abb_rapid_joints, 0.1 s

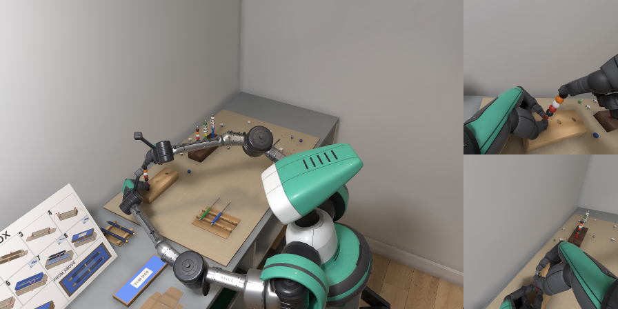R joints 140 8 -117 59 79 -87 136, 745 -112 171, 58 10 -81, 17 -99 0, 1, tips 14 34 124, 16 56 125, 7 44 64, -10 41 57, -21 41 52. L joints 100 7 -66 42 105 -44 28, 751 -100 76, -15 -84 -52, -98 18 0, 0, tips 15 -36 124, 17 -55 126, 7 -45 62, -10 -43 56, -22 -41 51. Torso joints 123. Base. Camera 10 906 1092, 29 -76 -58, -93 -36 1
T_ROB_R: MoveAbsJ [140.5,8.1,-117.1,58.6,78.9,-86.7,136.3], vmax, fine, tool0;
T_ROB_R: g_MoveTo 0.6;
T_ROB_R: Set_thumb [14.5,34.3,124.0];
T_ROB_R: Set_index [16.2,55.8,125.3];
T_ROB_R: Set_middle [6.8,44.0,64.4];
T_ROB_R: Set_ring [-9.7,41.3,57.1];
T_ROB_R: Set_little [-21.4,40.9,52.1];
T_ROB_L: MoveAbsJ [100.0,7.4,-65.5,41.7,105.1,-44.1,28.4], vmax, fine, tool0;
T_ROB_L: g_MoveTo 0.0;
T_ROB_L: Set_thumb [15.4,-36.4,123.9];
T_ROB_L: Set_index [16.7,-54.7,125.6];
T_ROB_L: Set_middle [6.8,-45.1,62.1];
T_ROB_L: Set_ring [-9.8,-42.9,55.7];
T_ROB_L: Set_little [-21.7,-41.4,51.0];
Set_torso [123.3];
Set_base [0.0,0.0,0.0];

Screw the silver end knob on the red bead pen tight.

T_ROB_R: MoveAbsJ [140.9,9.8,-116.7,60.7,78.5,-85.1,135.1], vmax, fine, tool0;
T_ROB_R: g_MoveTo 0.0;
T_ROB_R: Set_thumb [13.5,34.3,124.0];
T_ROB_R: Set_index [16.2,54.8,125.3];
T_ROB_R: Set_middle [6.8,44.0,65.4];
T_ROB_R: Set_ring [-9.7,41.3,58.1];
T_ROB_R: Set_little [-21.4,40.9,53.1];
T_ROB_L: MoveAbsJ [100.0,7.4,-65.6,41.8,105.0,-44.0,28.5], vmax, fine, tool0;
T_ROB_L: Set_thumb [17.4,-48.2,120.4];
T_ROB_L: Set_index [18.5,-42.5,120.9];
T_ROB_L: Set_middle [6.7,-45.1,62.0];
T_ROB_L: Set_ring [-10.0,-42.4,55.9];
T_ROB_L: Set_little [-21.3,-41.5,51.1];
Set_base [-0.1,0.2,0.0];
